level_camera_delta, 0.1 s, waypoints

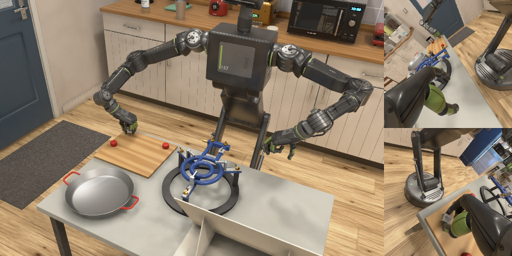R -268 940 1356, 1 100 0, 100 -1 1, 8, tips 15 30 124, 16 62 125, 7 44 67, -10 40 59, -21 39 54. L 365 802 1036, 1 100 4, 91 1 -41, 66, tips 15 -6 124, 23 -87 125, 6 -87 125, -10 -40 66, -22 -39 60. Base. Camera 967, 2 56 83, 100 -3 0

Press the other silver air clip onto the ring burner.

R500493500500500500492t501515495i502485495m500500498r500501498l500500499 L500500499500499500501t499501500i500500500m500499500r500500500l501500500 B500500500
